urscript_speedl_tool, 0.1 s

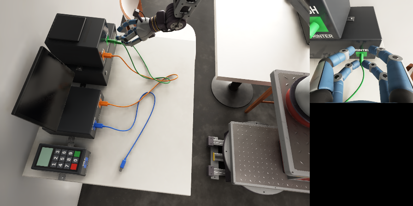R -114 682 623, -86 51 6, 8 0 100, 29, tips 19 -21 146, 18 24 149, -18 8 146, -18 -11 146. Camera 759, 4 91 41, 100 -4 0

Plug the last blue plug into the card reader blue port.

speedl(in_tool([0.037, -0.003, -0.095, 0.00, 0.00, 0.00]), a=5)
rq_move(208)
set_thumb([0.000, 0.010, 0.000])
set_index([0.000, -0.009, -0.006])
set_middle([0.000, 0.024, 0.000])
set_ring([0.000, -0.013, 0.000])
